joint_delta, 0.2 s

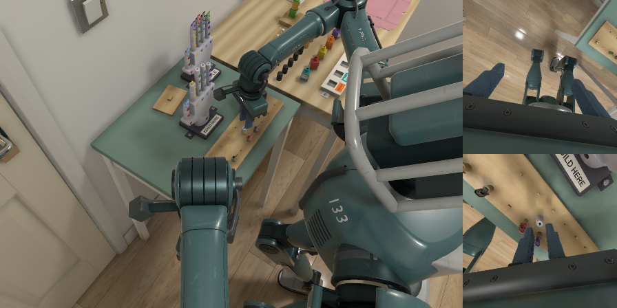R joints 107 76 -115 131 -93 81 11, 331 -298 71, 1 -1 -100, 68 -73 1, 20. L joints 135 45 -98 118 -51 97 -107, 316 156 310, 0 0 -100, 0 -100 0, 110. Torso joints 313. Base. Camera 259 336 877, 9 -53 -84, -97 -25 5

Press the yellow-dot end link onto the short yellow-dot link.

R491499497498491492501500 B500500500
